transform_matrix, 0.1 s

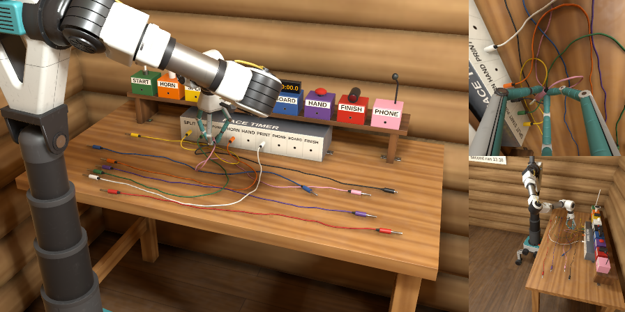R 511 -209 92, 20 11 -97, -76 64 -8, 7, tips 0 -16 198, 4 3 195, -7 4 198. Base. Camera -824 -962 856, 79 40 -47, 45 -90 -1
matrix: -0.618 -0.760 0.201 0.511 -0.757 0.644 0.110 -0.209 -0.213 -0.084 -0.973 0.092; gripper: 0.007; thumb: 0.000 -0.016 0.198; index: 0.004 0.003 0.195; middle: -0.007 0.004 0.198
base: 0.000 0.000 0.000

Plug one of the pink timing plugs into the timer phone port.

matrix: -0.733 -0.643 0.222 0.529 -0.646 0.760 0.070 -0.270 -0.214 -0.092 -0.973 0.092; gripper: 0.000; thumb: 0.001 0.001 0.192; index: -0.001 -0.008 0.191; middle: -0.006 -0.005 0.196
